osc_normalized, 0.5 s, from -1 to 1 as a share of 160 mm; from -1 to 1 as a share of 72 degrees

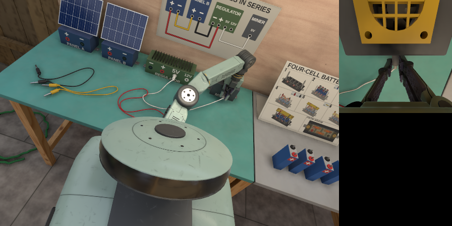R 769 -365 1016, 0 0 -100, -19 -98 0, 16. Base. Camera -64 53 1761, 64 -12 -76, 7 -98 21

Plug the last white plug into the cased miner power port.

[0.071, -0.009, 0.002, -0.003, -0.011, 0.000, 1.00, 0.000, 0.000, 0.000]
